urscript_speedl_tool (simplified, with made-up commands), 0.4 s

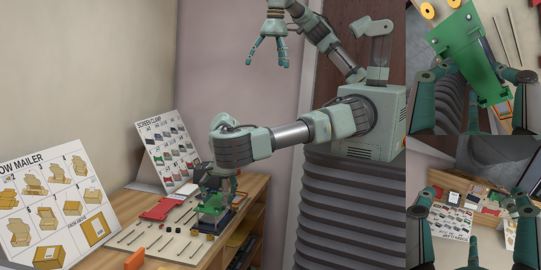R 244 65 1636, 0 100 0, -53 0 -85, 142, tips 0 -82 147, 71 41 147, -71 41 147. L 81 497 1395, 0 100 -1, -95 0 31, 69, tips 0 46 147, 35 -20 146, -35 -21 146. Base. Camera 577, 1 20 98, 100 -6 0

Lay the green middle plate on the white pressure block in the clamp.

right: speedl(in_tool([0.000, 0.000, 0.000, 0.00, 0.00, 0.00]), a=5)
right: rq_move(0)
right: set_thumb([0.000, 0.000, 0.000])
right: set_index([0.000, 0.000, 0.000])
right: set_middle([0.000, 0.000, 0.000])
left: speedl(in_tool([0.000, 0.001, 0.043, 0.00, 0.00, 0.00]), a=5)
left: rq_move(159)
left: set_thumb([0.000, 0.000, 0.000])
left: set_index([0.000, 0.000, 0.000])
left: set_middle([0.000, 0.000, 0.000])
set_base([0.000, 0.000, 0.000])
